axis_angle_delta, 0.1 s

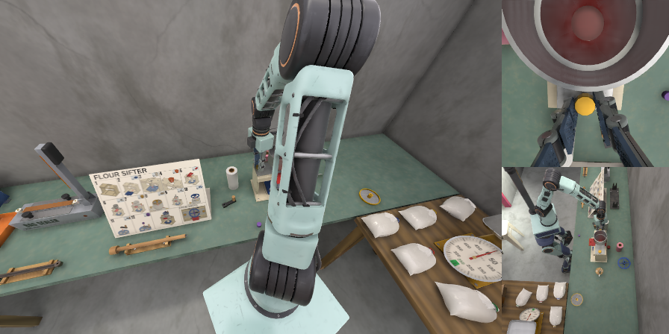R 419 -212 181, 0 1 -100, -100 4 0, 24. Base. Camera -12 94 728, 59 -36 -73, -52 -85 0

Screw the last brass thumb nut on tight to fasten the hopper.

position: 0.1 -0.2 0.0; rotation: 0.00 0.00 -1.00 26.7; gripper: 1.5
base: 0.0 0.0 0.0
